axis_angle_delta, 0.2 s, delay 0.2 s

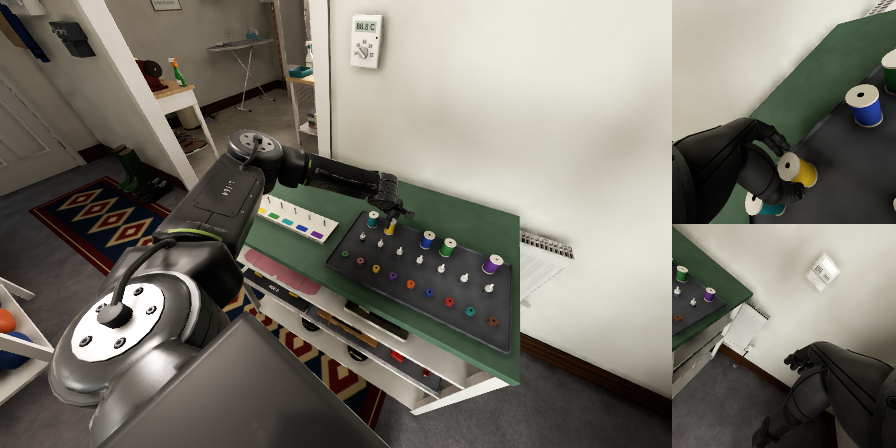R 375 -428 283, 0 0 -100, 100 0 0, 81, tips 13 -10 103, 18 89 104, 3 90 105, -11 90 102, -24 88 86. L 623 220 55, 0 0 -100, -100 -7 0, 42, tips 13 -12 104, 20 -66 105, 6 -67 105, -8 -33 55, -18 -33 50. Base. Head 38 46. Camera 117 48 561, 55 43 -72, 61 -79 0

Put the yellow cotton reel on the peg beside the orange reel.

right position: 0.0 0.0 0.0; rotation: -0.59 -0.81 0.01 0.1
left position: 0.1 0.0 -0.9; rotation: -0.25 -0.81 0.53 0.2; gripper: 4.2; thumb: 0.0 -0.1 0.0; index: 0.0 0.0 0.0; ring: 0.0 -0.1 -0.1; little: 0.0 0.0 -0.1
base: 0.0 0.0 0.0
head: -0.1 0.0
